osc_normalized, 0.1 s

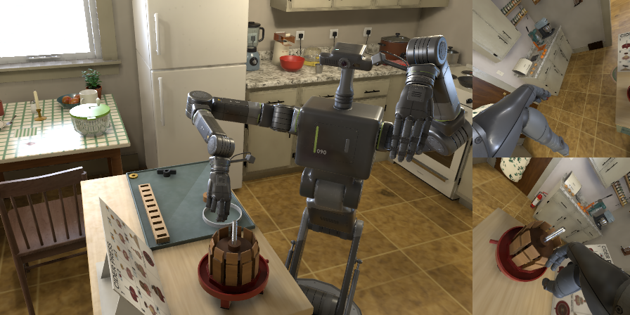R 482 -267 212, 9 -12 -99, 84 54 1, 22, tips 15 28 124, 24 65 125, 6 65 125, -10 40 66, -21 39 60. L 530 214 590, 0 0 -100, -100 0 0, 96, tips 15 12 123, 21 -106 124, 4 -106 125, -13 -107 122, -28 -104 102. Base. Camera 1484 210 999, -82 -35 -46, -40 91 3

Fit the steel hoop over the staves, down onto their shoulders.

[-0.106, -0.015, -0.061, 0.004, 0.009, 0.111, 0.54, 0.000, 0.000, 0.000, 0.000, 0.000, 0.000, 0.000, 0.000, 0.000, 0.000, 0.000, 0.000, 0.000, 0.000, 0.000, 0.000, 0.000, 0.000, 0.000, 0.000, 0.000, -1.00, 0.000, 0.000, 0.000, 0.000, 0.000, 0.000, 0.000, 0.000, 0.000, 0.000, 0.000, 0.000, 0.000, 0.000, 0.000, 0.000, 0.000, 0.000]
